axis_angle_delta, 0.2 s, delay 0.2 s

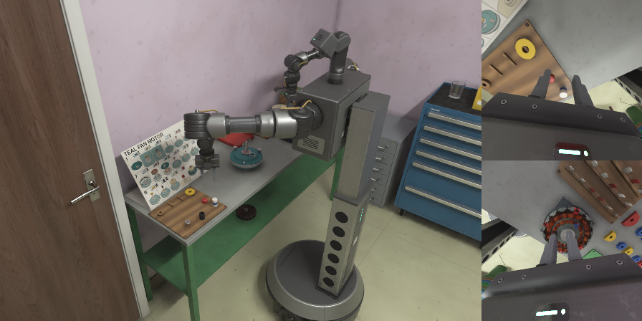R 448 -367 184, 0 1 -100, 73 -68 -1, 19. L 469 346 100, 0 0 -100, -75 -66 0, 41. Base. Camera -487 1381 1121, 50 -67 -55, -80 -59 0

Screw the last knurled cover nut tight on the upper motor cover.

right position: 0.0 0.0 0.0
left position: -2.4 8.4 -0.7; rotation: 0.01 0.02 1.00 21.1
base: 0.0 0.0 0.0
